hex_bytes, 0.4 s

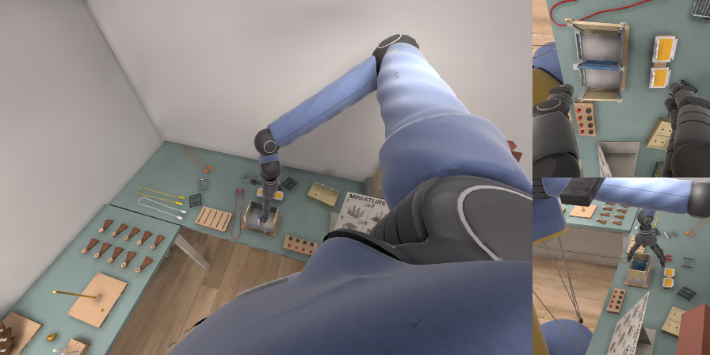R 19 785 458, 2 100 4, 29 -4 96, 152, tips 0 -92 177, 15 90 178, -15 90 178. Base. Camera 936, 0 79 61, 100 0 0

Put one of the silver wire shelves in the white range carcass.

88688B75E8027DE8FA2DB8008BF80980071E809800711808800800800
